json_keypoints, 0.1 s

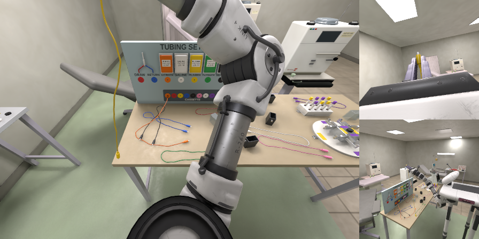R 686 167 816, 89 2 46, 1 -100 2, 11. Base. Head 0 45. Camera 251 0 624, 71 0 -71, 0 -100 0
{"arm": {"points": [579.1, 164.4, 760.8, 685.7, 182.2, 815.2, 685.9, 150.8, 816.0]}, "base": [0.0, 0.0, 0.000], "head": [0.001, 0.786]}

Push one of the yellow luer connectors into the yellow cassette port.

{"arm": {"points": [579.2, 165.2, 760.4, 686.0, 177.2, 814.9, 686.1, 157.1, 815.4]}, "base": [-0.2, 0.0, 0.000], "head": [0.003, 0.786]}
